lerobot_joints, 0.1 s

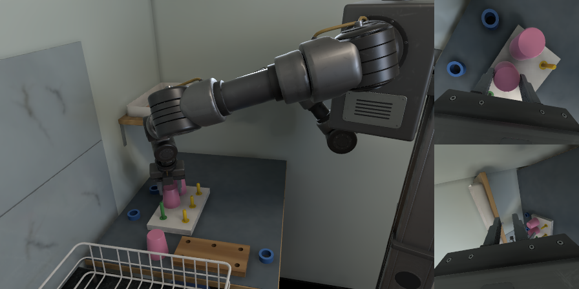R joints 9 -7 -17 137 41 -87 45, 522 -156 1172, 82 27 -50, -47 -15 -87, 25. L joints 73 26 -106 68 -46 -3 81, 621 208 921, 18 -22 -96, -77 -64 0, 53. Torso joints 931. Base. Camera -3 888 1531, 48 -76 -44, -86 -52 -3
{"right_j1.pos": 8.9, "right_j2.pos": -7.1, "right_j3.pos": -17.2, "right_j4.pos": 137.2, "right_j5.pos": 41.1, "right_j6.pos": -86.8, "right_j7.pos": 45.4, "right_grip.pos": 23, "left_j1.pos": 72.8, "left_j2.pos": 25.9, "left_j3.pos": -106.0, "left_j4.pos": 67.6, "left_j5.pos": -45.8, "left_j6.pos": -3.1, "left_j7.pos": 81.1, "left_grip.pos": 48, "t1.pos": 931.0, "forward.pos": 0.0, "left.pos": 0.0, "turn_left.pos": 0.0}

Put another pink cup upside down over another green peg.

{"right_j1.pos": 8.9, "right_j2.pos": -7.1, "right_j3.pos": -17.2, "right_j4.pos": 137.2, "right_j5.pos": 41.1, "right_j6.pos": -86.8, "right_j7.pos": 45.4, "right_grip.pos": 23, "left_j1.pos": 72.8, "left_j2.pos": 25.9, "left_j3.pos": -106.0, "left_j4.pos": 67.6, "left_j5.pos": -45.8, "left_j6.pos": -3.0, "left_j7.pos": 81.1, "left_grip.pos": 60, "t1.pos": 931.0, "forward.pos": 0.1, "left.pos": 0.0, "turn_left.pos": 0.0}
